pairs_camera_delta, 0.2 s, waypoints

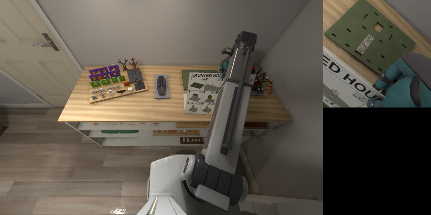R 390 -203 783, -2 88 47, 3 -47 88, 0, tips 15 42 121, 23 54 121, 4 54 123, -8 29 65, -17 31 57. Base. Head 0 57. Camera 800, 0 -54 -84

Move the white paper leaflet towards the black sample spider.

position x=+0 y=+1 z=-2 rotation rx=+0.3 ry=+0.0 rz=+0.0 thumb thumb_x=+5 thumb_y=+23 thumb_z=-12 index index_x=-2 index_y=-10 index_z=-4 middle middle_x=+1 middle_y=-12 middle_z=-7 ring ring_x=+0 ring_y=+0 ring_z=-1 little little_x=+1 little_y=+0 little_z=+1 | base forward=+0 left=+0 turn_left=+0.0
